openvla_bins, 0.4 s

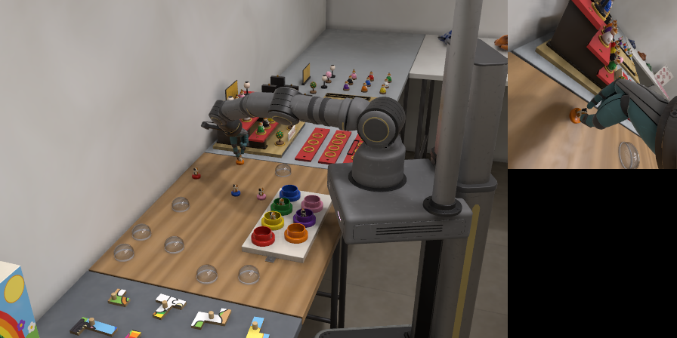R -47 -55 2035, 3 88 46, 55 -41 73, 6, tips 13 26 105, 13 53 105, 5 37 63. Base. Camera 936, -3 -88 -46

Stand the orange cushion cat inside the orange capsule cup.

128 131 130 128 128 128 1 128 128 127 128 128 127 128 128 127 128 128 128
